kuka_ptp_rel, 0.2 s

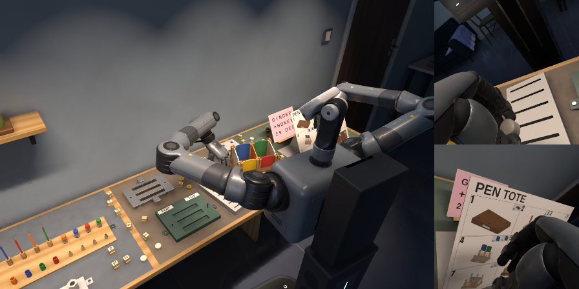R joints 57 133 -56 129 -92 59 -119, 419 -399 243, -1 -1 -100, 82 -57 -1, 15, tips 17 31 124, 25 63 125, 6 62 125, -13 41 66. L joints 82 60 -78 99 132 -86 -95, 480 119 135, 0 0 -100, 84 55 0, 15, tips 17 -30 123, 25 -62 124, 6 -61 124, -14 -43 57. Torso joints 575. Base. Camera -445 654 1012, 71 -41 -57, -48 -88 2

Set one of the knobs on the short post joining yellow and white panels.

R: PTP_REL {A1 0.04, A2 -0.08, A3 0.15, A4 -0.04, A5 0.05, A6 0.20, A7 0.00}
R: GRIP(15.2)
L: PTP_REL {A1 2.08, A2 -7.79, A3 0.47, A4 -5.50, A5 -0.26, A6 -0.25, A7 2.35}
L: GRIP(0.1)
